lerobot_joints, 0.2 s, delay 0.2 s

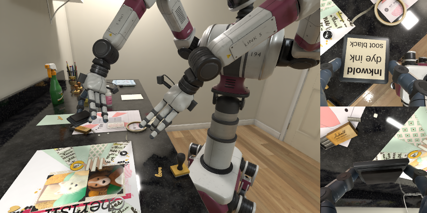R joints 137 4 -18 101 -117 13 28, 616 -389 101, 46 -7 -88, 19 98 2, 70, tips 0 -33 146, 23 104 127, 0 55 147, -23 108 124. L joints 123 -2 45 92 -21 -25 42, 485 -137 96, -1 -50 -86, -100 1 1, 70, tips 0 31 147, 23 -100 132, 0 -57 146, -23 -100 132. Torso joints 247. Camera 926 113 341, -80 -48 -36, -53 85 4
{"right_j1.pos": 136.8, "right_j2.pos": 4.4, "right_j3.pos": -18.0, "right_j4.pos": 100.9, "right_j5.pos": -116.6, "right_j6.pos": 13.4, "right_j7.pos": 28.3, "right_grip.pos": 56, "right_thumb_x.pos": 0.0, "right_thumb_y.pos": -33.3, "right_thumb_z.pos": 145.6, "right_index_x.pos": 23.0, "right_index_y.pos": 104.4, "right_index_z.pos": 127.5, "right_middle_x.pos": 0.0, "right_middle_y.pos": 54.7, "right_middle_z.pos": 146.5, "right_ring_x.pos": -23.0, "right_ring_y.pos": 108.2, "right_ring_z.pos": 123.6, "left_j1.pos": 122.8, "left_j2.pos": -2.2, "left_j3.pos": 45.1, "left_j4.pos": 92.1, "left_j5.pos": -21.3, "left_j6.pos": -25.2, "left_j7.pos": 42.0, "left_grip.pos": 56, "left_thumb_x.pos": 0.0, "left_thumb_y.pos": 31.3, "left_thumb_z.pos": 146.9, "left_index_x.pos": 23.0, "left_index_y.pos": -99.5, "left_index_z.pos": 131.9, "left_middle_x.pos": 0.0, "left_middle_y.pos": -56.7, "left_middle_z.pos": 146.4, "left_ring_x.pos": -23.0, "left_ring_y.pos": -99.5, "left_ring_z.pos": 131.9, "t1.pos": 246.9}

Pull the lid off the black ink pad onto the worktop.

{"right_j1.pos": 123.9, "right_j2.pos": -4.5, "right_j3.pos": -34.3, "right_j4.pos": 86.9, "right_j5.pos": -116.6, "right_j6.pos": 25.5, "right_j7.pos": 54.8, "right_grip.pos": 44, "right_thumb_x.pos": 0.0, "right_thumb_y.pos": -17.8, "right_thumb_z.pos": 142.1, "right_index_x.pos": 23.0, "right_index_y.pos": 105.3, "right_index_z.pos": 126.4, "right_middle_x.pos": 0.0, "right_middle_y.pos": 34.0, "right_middle_z.pos": 146.6, "right_ring_x.pos": -23.0, "right_ring_y.pos": 108.2, "right_ring_z.pos": 123.6, "left_j1.pos": 121.0, "left_j2.pos": -6.3, "left_j3.pos": 42.1, "left_j4.pos": 91.3, "left_j5.pos": -20.8, "left_j6.pos": -20.2, "left_j7.pos": 45.1, "left_grip.pos": 44, "left_thumb_x.pos": 0.0, "left_thumb_y.pos": 18.6, "left_thumb_z.pos": 143.3, "left_index_x.pos": 23.0, "left_index_y.pos": -102.8, "left_index_z.pos": 128.7, "left_middle_x.pos": 0.0, "left_middle_y.pos": -32.5, "left_middle_z.pos": 146.8, "left_ring_x.pos": -23.0, "left_ring_y.pos": -102.8, "left_ring_z.pos": 128.7, "t1.pos": 247.1}
